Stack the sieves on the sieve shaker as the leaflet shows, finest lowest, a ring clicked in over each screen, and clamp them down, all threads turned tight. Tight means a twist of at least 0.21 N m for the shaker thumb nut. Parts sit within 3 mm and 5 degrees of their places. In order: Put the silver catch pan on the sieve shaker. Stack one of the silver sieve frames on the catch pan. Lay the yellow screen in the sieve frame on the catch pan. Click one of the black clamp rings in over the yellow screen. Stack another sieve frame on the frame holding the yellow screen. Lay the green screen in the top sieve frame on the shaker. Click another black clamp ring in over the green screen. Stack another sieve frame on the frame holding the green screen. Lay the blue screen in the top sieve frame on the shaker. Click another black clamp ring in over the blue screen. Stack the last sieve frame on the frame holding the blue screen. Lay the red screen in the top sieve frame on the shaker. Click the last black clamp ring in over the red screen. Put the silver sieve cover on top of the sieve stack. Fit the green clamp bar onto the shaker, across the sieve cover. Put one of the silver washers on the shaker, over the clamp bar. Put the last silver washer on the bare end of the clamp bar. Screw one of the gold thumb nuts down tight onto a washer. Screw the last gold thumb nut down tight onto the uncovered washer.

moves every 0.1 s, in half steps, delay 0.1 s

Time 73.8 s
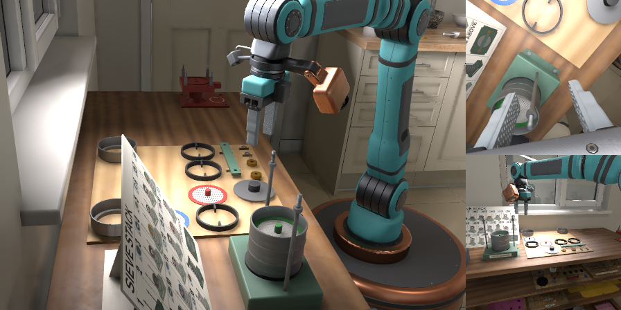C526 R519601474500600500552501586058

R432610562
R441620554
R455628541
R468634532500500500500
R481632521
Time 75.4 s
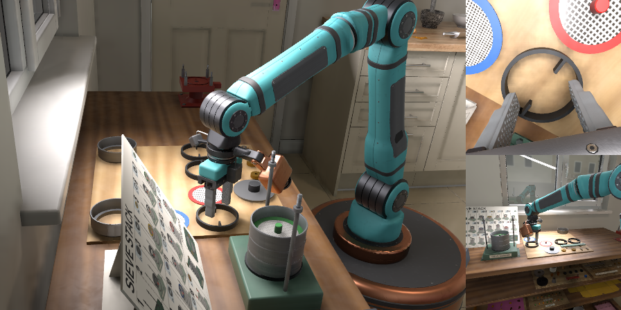C526 R503654489500600500552500586058

R502520501
R501508503500500500515
hold
hold
hold
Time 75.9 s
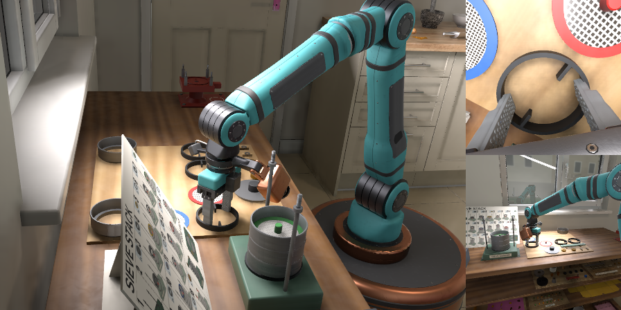C526 R503658488500600500552500586069

hold
R502488501
R502474501
R502458501
R501448503
R501452503
R501460503
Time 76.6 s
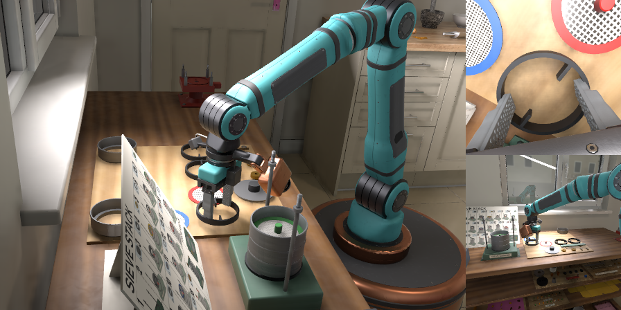C526 R503653488500600500552500586069

R501476503
hold
R501494503
hold
hold
hold
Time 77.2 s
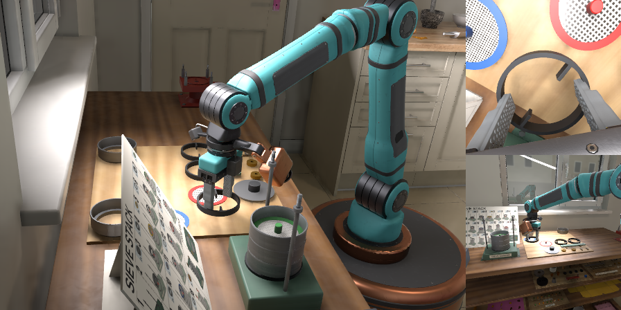C526 R503648488500600500552500586069

R502480501500500500513
R502458501
R502422501
R503394499
R507374492
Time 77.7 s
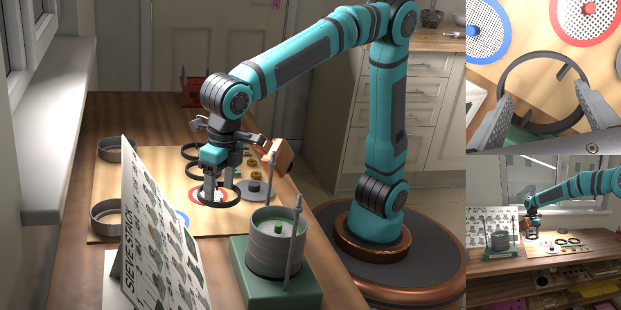C526 R503641488500600500552500586070

R513364482
R520362470
R527366458
R535374444
R542382432
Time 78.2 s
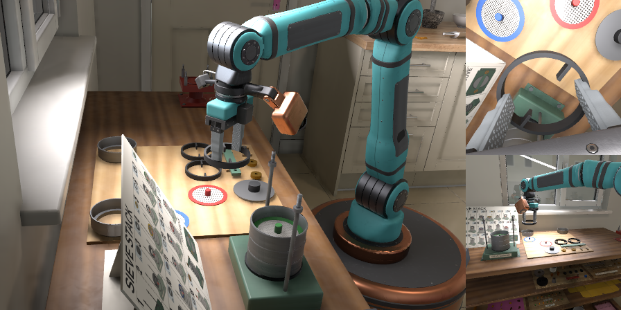C526 R506614483500600500552500586071

R547390423
R552398417
R558414407
R564432396
R568458387
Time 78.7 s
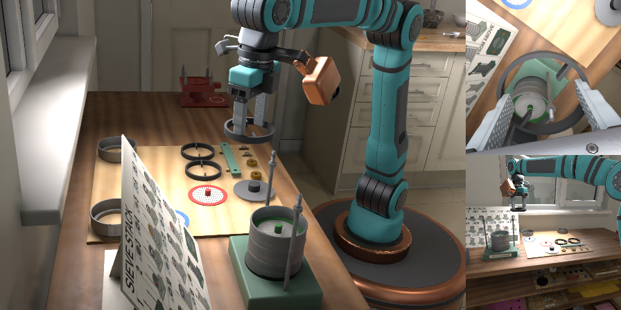C526 R516592465500600500552500586071

R569486385
R564526394
R555564412
R537600443498502499500
R519624472
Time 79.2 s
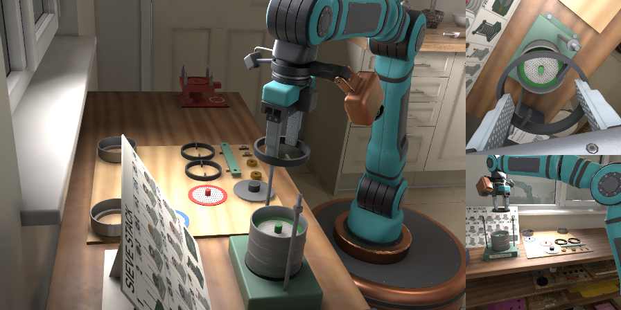C526 R529595443500600501552500585071

R507630492
R503622499
R503596502
R503568502
R501536503
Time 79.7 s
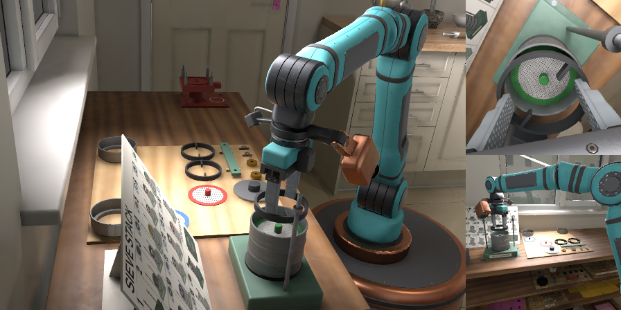C526 R530620441500600500553500585071

R501514503
hold
hold
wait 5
R501508503
R501518503
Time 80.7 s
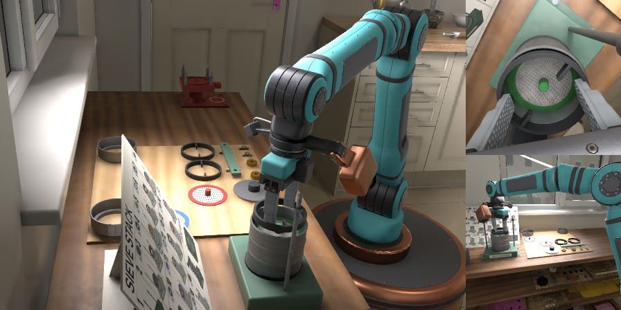C526 R530624441500600500553500585071

R501532503
R501538503
R502538501
R502532501
R502524501
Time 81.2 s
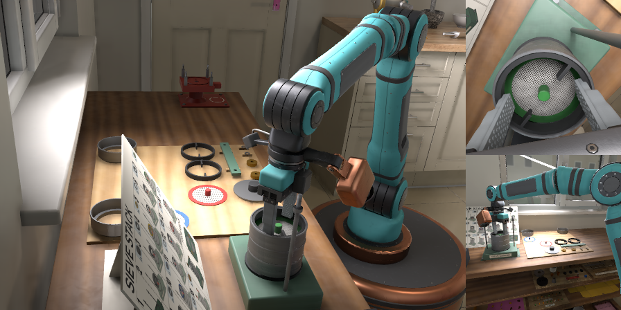C526 R530630441500600500553500585071

R501524503
R501526503
hold
R501516503
R501508503
R501500503
R501494503
R501492503
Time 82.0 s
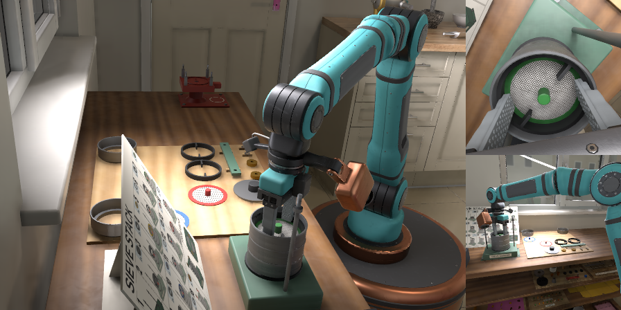C526 R530631441500600500553500585071

hold
R502492504
hold
hold
hold
hold
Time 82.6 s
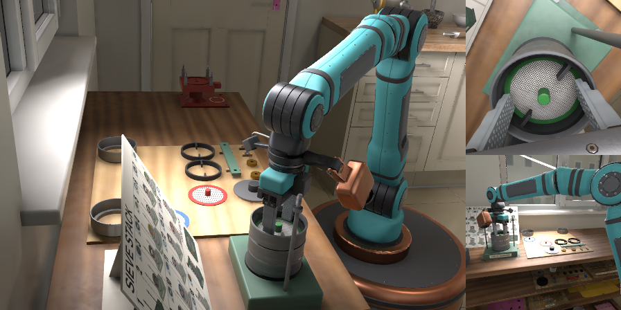C526 R530631441500600500553500585071

hold
hold
hold
R501498503
R501502503
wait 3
R502498501500500500490
R502498501500500500490
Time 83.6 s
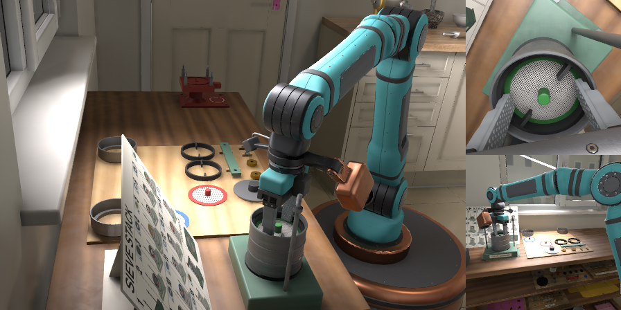C526 R530631441500600500553500585071

R502498501500500500494
R501498503500500500497
hold
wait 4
R501478503
R501456503
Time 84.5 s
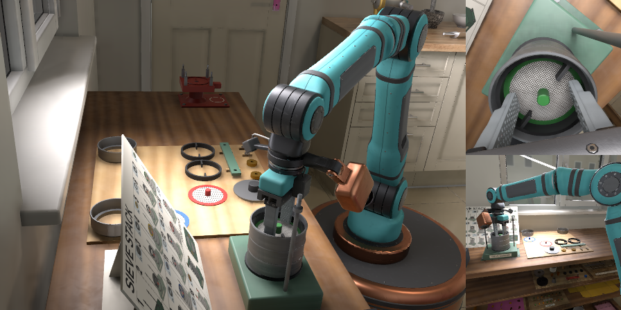C526 R530632441500600500553500585058

R501420503
R501394503
R500372504
R496364511
R482368531500504500500
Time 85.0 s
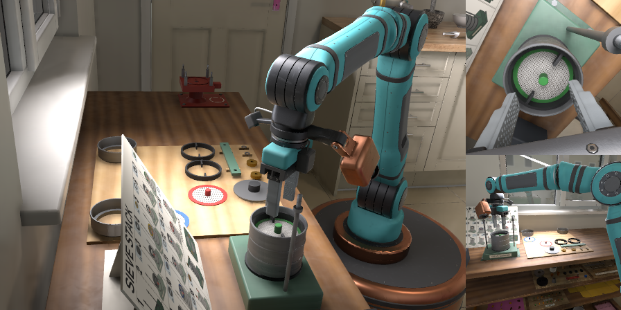C526 R530616441500600500553500585058

R464384555500508500500
R445416584500514500500
R429450602500518500540
R422480615502518501540
R419500617502516501540
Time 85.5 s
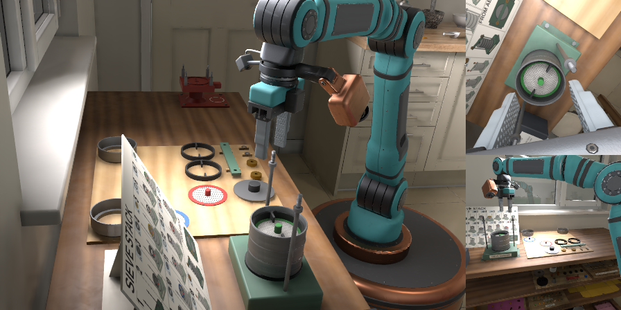C526 R522595452500600500558500582068

R416516613502512501521
R415526612500510500500
R414536610
R413542607
R413550602501500503500
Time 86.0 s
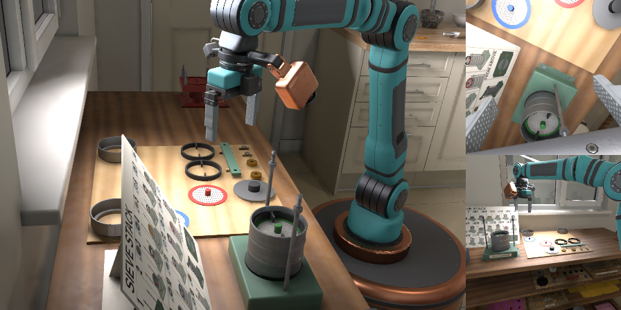C526 R505598475501600500565500576110

R414552601
R414554601
R414552601
R412552601
R413552600500498500500
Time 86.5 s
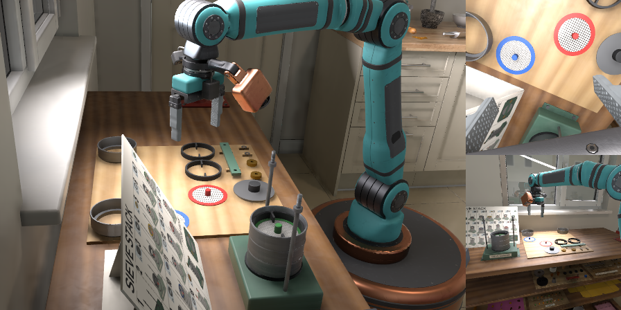C526 R487609496500600500565500576110

R414554601
R414554601
R415552599
R416550597
R420550595
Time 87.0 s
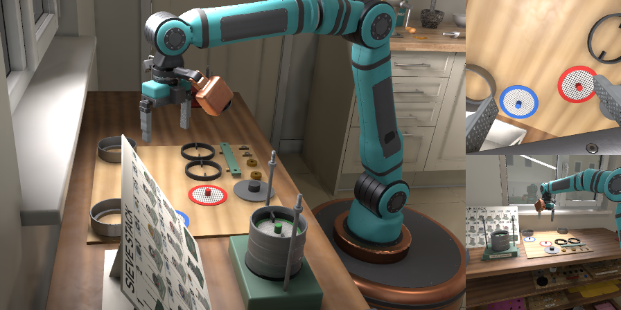C526 R468621517500600499564500577110

R424548592
R426548589
R428546585502502501500
R431544585
R434544582502504501500
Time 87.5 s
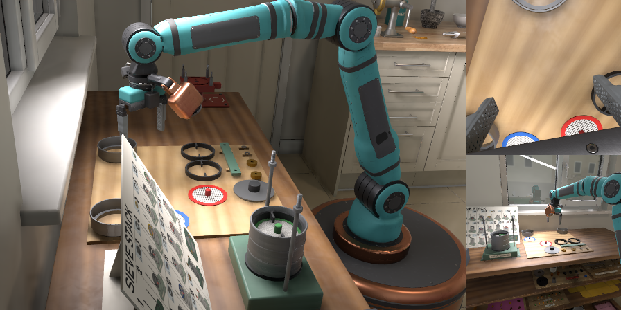C526 R452632536500600499564500577110

R435544580
R437544577502504501500
R441542574502504501500
R446538570
R454530559499504502500
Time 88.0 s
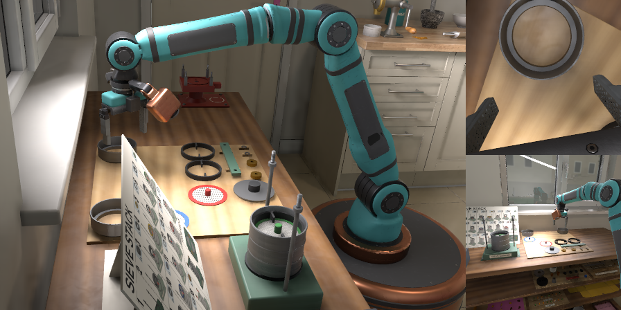C526 R438642553500600500566500575110

R465522545
R481512526
R493504512
hold
hold
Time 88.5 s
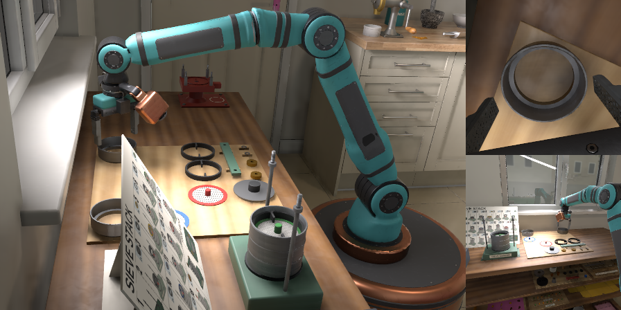C526 R431647562500600499568500574110

hold
hold
R502496497
R503496495
hold
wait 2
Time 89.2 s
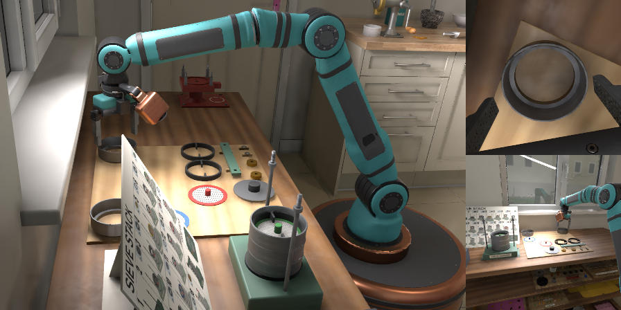C526 R431647561500600500568500574110

R504508500
R503518502
R503532502
R502538501
R503538499
R503530499
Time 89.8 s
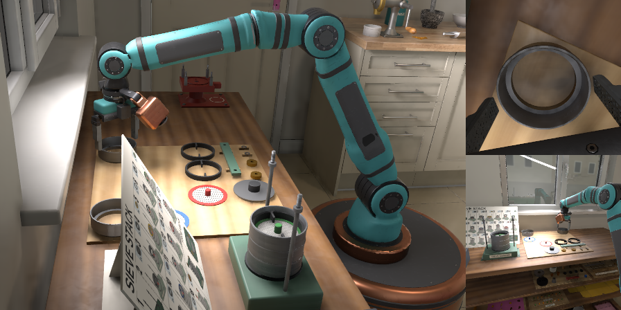C526 R431651562500600500568500574110

R503518499
hold
hold
hold
R503496499500500500487
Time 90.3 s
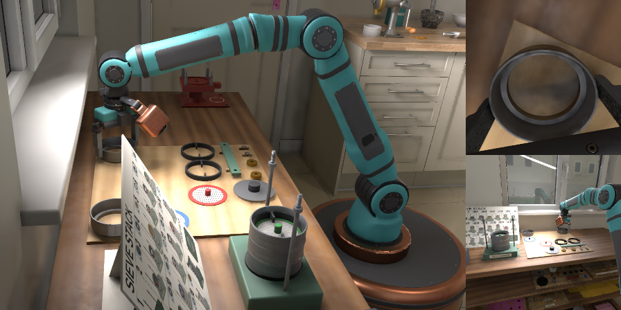C526 R431656562500600500568500574110

hold
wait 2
R502490501
R502476501500500500490
R502458501
R501440498
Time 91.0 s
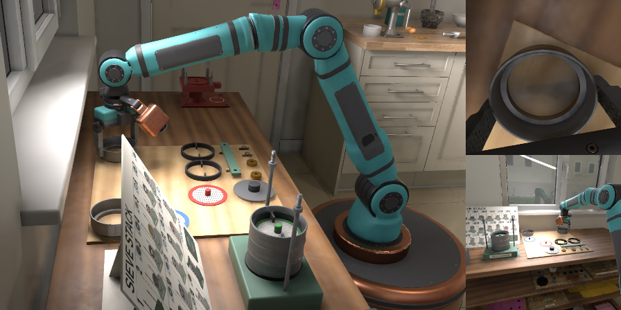C526 R431655562500600500568500574105

R501436498
R501442498
R503460499
R503476499
hold
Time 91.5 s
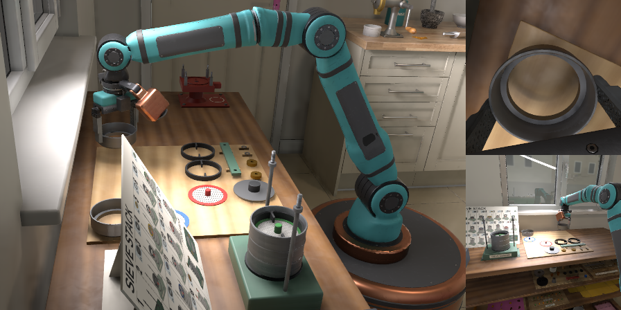C526 R431644562500600500568500574105

hold
hold
R512490486
R526482471
R547468446502498501500
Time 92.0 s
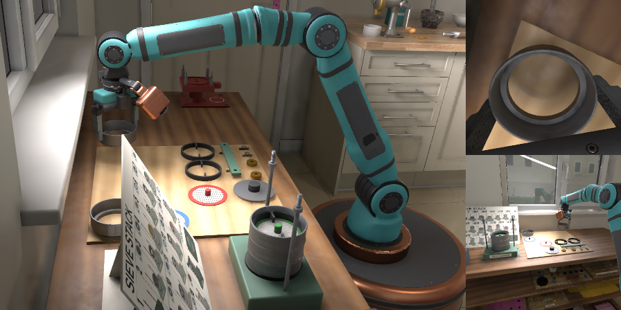C526 R432643561500600500568500574105

R563456428502496501500
R574446411500494500500
R582442402
R583440400498494499500
R582438397500494500500
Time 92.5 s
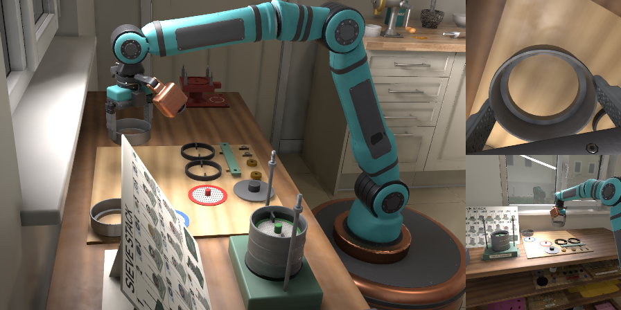C526 R445634544500600500566500576105

R581436399500492500500
R581436399500492500500
R578436400498492499500
R578436400498492499500
R578434400498492499500
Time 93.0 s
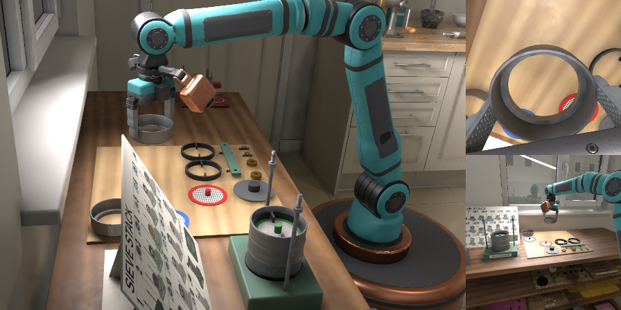C526 R461621523499600501561500579105

R579434398500492500500
R579434398500492500500
R581436399500492500500
R580438401498492499500
R583440400498494499500
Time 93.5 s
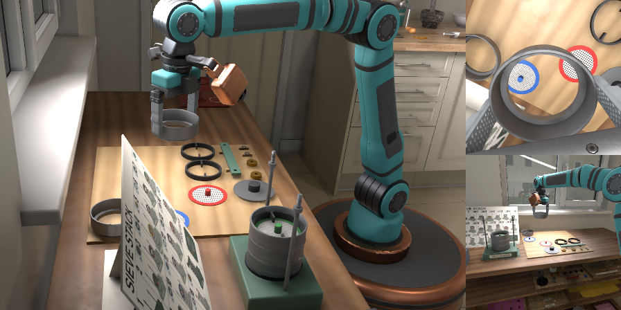C526 R478608502499600501557500582105

R583444400498494499500
R584448398
R586452399498494499500
R588454399
R590458400
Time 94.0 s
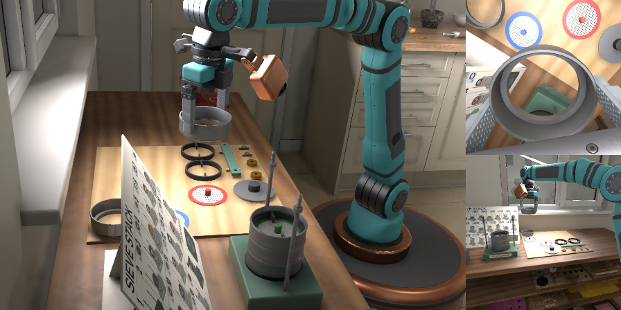C526 R495597480500600500554500584105

R591462398500498500500
R591466398
R593468399
R595472400498498499500
R594480402
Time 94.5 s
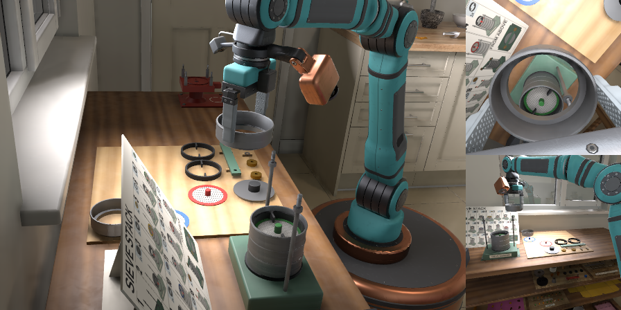C526 R514590458499600501553500585105

R588512408
R577546418
R555588444
R532612468
R515624490
